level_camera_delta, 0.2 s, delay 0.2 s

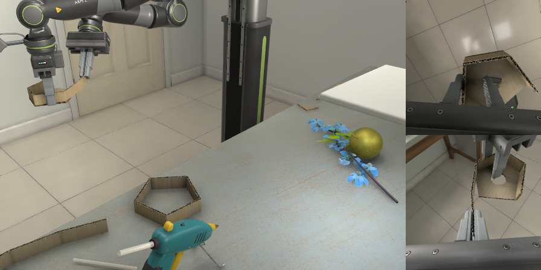R -328 365 1024, -2 71 -71, -100 0 4, 4. L -383 383 900, 0 100 0, -33 0 94, 35. Camera 445, 0 48 88, 100 0 0

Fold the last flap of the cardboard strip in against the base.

R478496496500497500501 L500500500500500500497
